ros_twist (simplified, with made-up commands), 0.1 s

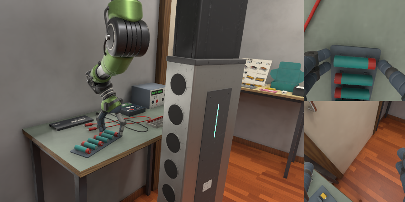R 339 -533 218, 58 -49 -65, -65 -76 0, 126, tips 0 -75 146, 12 74 147, -12 74 147. L 219 157 24, 0 -1 -100, -90 -43 0, 74, tips 0 46 146, 12 -45 147, -12 -45 147. Base. Camera -559 571 404, 75 -60 -27, -61 -79 5

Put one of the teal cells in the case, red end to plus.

right_twist: {linear: {x: 0.000, y: 0.000, z: 0.000}, angular: {x: 0.00, y: 0.00, z: 0.00}}
right_gripper: {position: 0.126}
right_thumb: {thumb_x: 0.000, thumb_y: 0.000, thumb_z: 0.000}
right_index: {index_x: 0.000, index_y: 0.000, index_z: 0.000}
right_middle: {middle_x: 0.000, middle_y: 0.000, middle_z: 0.000}
left_twist: {linear: {x: 0.000, y: 0.000, z: 0.000}, angular: {x: 0.00, y: 0.00, z: 0.00}}
left_gripper: {position: 0.067}
left_thumb: {thumb_x: 0.000, thumb_y: -0.021, thumb_z: 0.000}
left_index: {index_x: 0.000, index_y: 0.022, index_z: 0.000}
left_middle: {middle_x: 0.000, middle_y: 0.022, middle_z: 0.000}
cmd_vel: {linear: {x: 0.000, y: 0.000}, angular: {z: 0.00}}
